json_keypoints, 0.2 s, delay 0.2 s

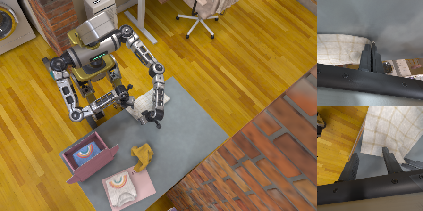R 375 29 54, 12 12 -99, 70 69 17, 50. L 486 49 35, -42 -30 -86, 12 -95 28, 2. Base. Camera 971 -295 1546, -30 30 -90, 57 82 8
{"right": {"points": [361.0, 14.7, 172.8, 350.2, 4.7, 48.6, 399.7, 53.2, 60.3]}, "left": {"points": [536.8, 85.0, 137.3, 487.7, 38.4, 37.6, 485.1, 59.3, 31.5]}, "base": [0.0, 0.0, 0.000]}

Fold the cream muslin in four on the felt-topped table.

{"right": {"points": [360.0, 14.0, 149.3, 349.3, 3.9, 25.1, 398.7, 52.6, 36.9]}, "left": {"points": [536.8, 85.1, 137.2, 487.9, 37.4, 37.8, 484.9, 60.3, 31.2]}, "base": [0.1, 0.0, 0.000]}
